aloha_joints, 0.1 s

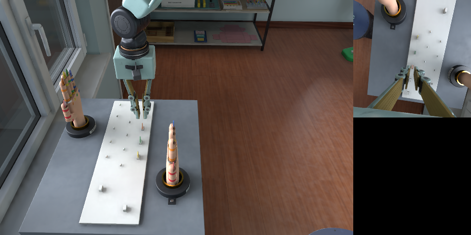R joints 23 66 78 1 36 -114, 880 -351 882, -1 1 -100, 100 2 -1, 14. Torso joints 329. Base. Camera 741 404 1544, 1 -74 -67, -100 -2 1
[0.394, 1.156, 1.366, 0.010, 0.629, -1.996, 0.08, 0.329, 0.000, 0.000, 0.000]

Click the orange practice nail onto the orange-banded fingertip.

[0.394, 1.171, 1.375, 0.005, 0.588, -1.992, 0.08, 0.329, 0.000, 0.000, 0.000]
